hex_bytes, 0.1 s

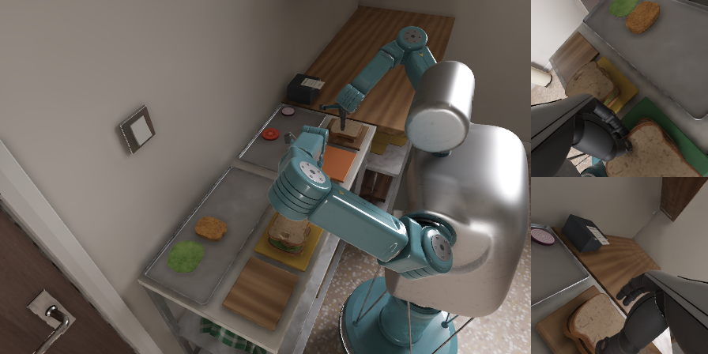R 265 775 1054, 5 99 15, 28 -16 95, 69, tips 15 5 125, 21 89 125, 4 89 125. L 94 790 705, 24 85 46, 38 -52 76, 4, tips 15 -37 125, 21 -55 126, 4 -57 126. Base. Camera 864, -3 71 70, 100 4 0

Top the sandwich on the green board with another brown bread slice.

7FF7FC8668008008004778008008008008008008008008008017FD7F681A81880EF9680B8188068057E8801800800800800800800
